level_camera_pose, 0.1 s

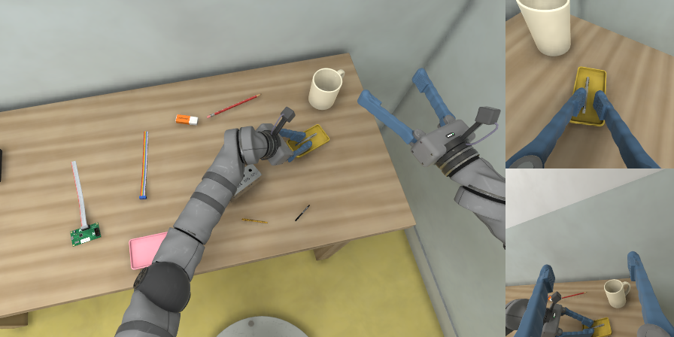R 277 587 412, -47 7 88, 88 14 46, 124. L 147 893 450, 65 66 38, 51 0 -86, 14. Camera 919, 1 92 38, 100 -1 0
R569647353453507588588514546124 L537723362565566538551500414014

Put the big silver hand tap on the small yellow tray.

L537723362565566539551500414020
